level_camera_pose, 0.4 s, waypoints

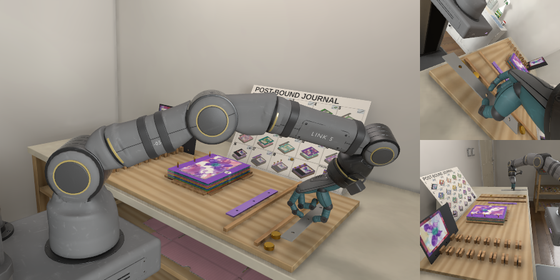R 227 363 678, 1 100 0, -81 0 58, 8, tips 14 23 92, 16 54 92, 5 32 56. Base. Camera 1254, 1 28 96, 100 -5 0
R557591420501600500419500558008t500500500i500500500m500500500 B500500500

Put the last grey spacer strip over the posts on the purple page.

R538585450501600501420500559000t502516492i502485491
